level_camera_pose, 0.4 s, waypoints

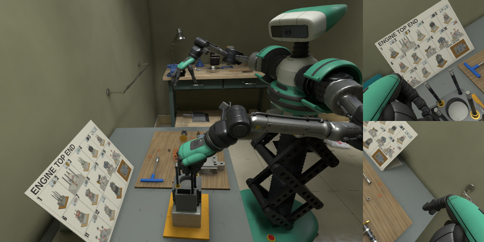R 6 325 1126, 0 100 -1, -95 -1 -30, 96, tips 15 -13 123, 23 104 125, 6 106 125, -10 40 66, -22 39 59. L 13 406 490, -2 98 17, 100 4 -9, 0, tips 15 -37 124, 16 -55 126, 6 -45 65, -10 -42 57, -22 -41 52. Base. Camera 646, -2 44 90, 100 4 0
R501581531500600499405499470096t500500500i500500500m500500500r500500500l500500500 L503601373498598517600504491000t500500500i500500500m500500500r500500500l500500500 B500500500

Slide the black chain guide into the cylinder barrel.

R501581532i500501500l501500499 L503607373t501494498i501506498l501501501
